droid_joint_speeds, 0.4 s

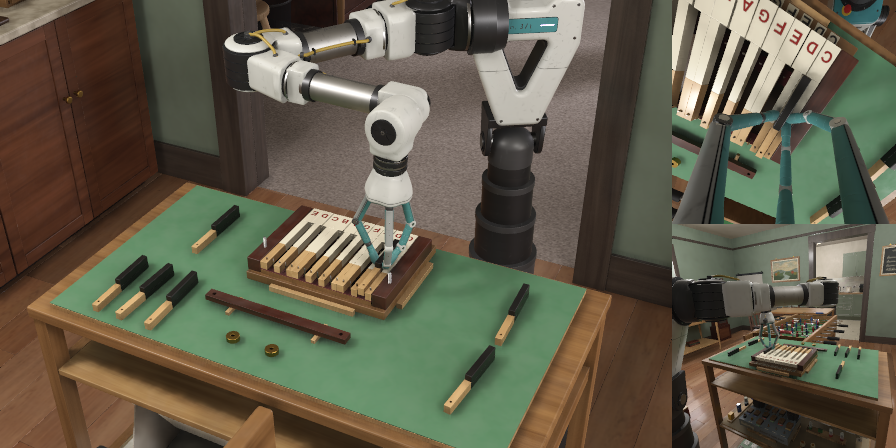R joints 91 73 -91 131 88 -92 -1, 441 -333 71, -3 -5 -100, 52 85 -6, 7, tips 0 -14 199, 5 6 197, -4 6 197. Torso joints 340. Base. Camera 1845 -456 1072, -84 2 -54, 4 100 -3

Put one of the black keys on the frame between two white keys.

[0.00, 0.00, 0.00, 0.00, 0.00, 0.00, 0.00, 0.95, 0.000, -0.042, 0.014, 0.032, 0.025, 0.015, -0.033, 0.033, 0.018, 0.000, 0.000, 0.000, 0.000]
